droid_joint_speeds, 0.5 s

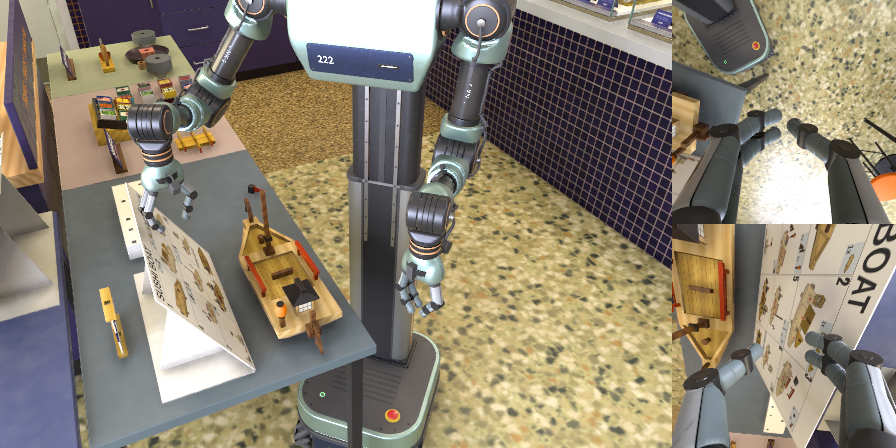R joints -2 33 119 35 -112 48, 390 -346 290, 1 -1 -100, 85 -52 1, 47, tips 0 -32 145, 12 31 147, -12 31 147. L joints -6 -5 111 -5 -105 -118, 381 215 194, 0 -1 -100, 45 89 0, 5, tips 0 12 146, 12 -10 146, -12 -11 146. Torso joints 928. Base. Camera 1219 369 1024, -75 -30 -59, -35 94 -2

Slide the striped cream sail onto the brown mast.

[0.41, 0.24, -0.52, 0.23, 0.07, -0.10, 0.63, 0.000, 0.000, 0.000, 0.000, 0.000, 0.000, 0.000, 0.000, 0.000, 0.00, 0.00, 0.00, 0.00, 0.00, 0.00, 0.96, 0.000, 0.000, 0.000, 0.000, 0.000, 0.000, 0.000, 0.000, 0.000, 0.000, 0.000, 0.000, 0.000]
